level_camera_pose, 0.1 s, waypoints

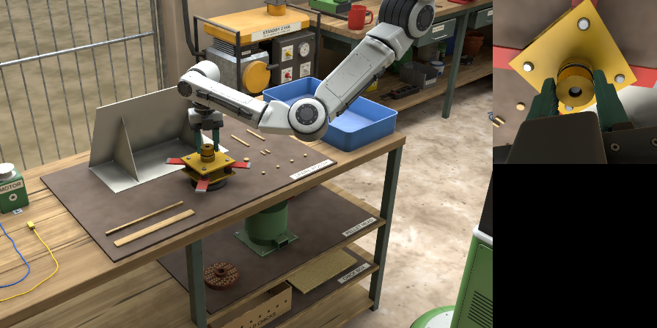R -123 773 1439, 0 100 0, -98 0 -21, 41. Base. Camera 903, 0 50 87, 100 1 0
R469693610500600500402500479041 B500500500

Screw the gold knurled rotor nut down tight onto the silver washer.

R469693610500600500402500480028 B500501500
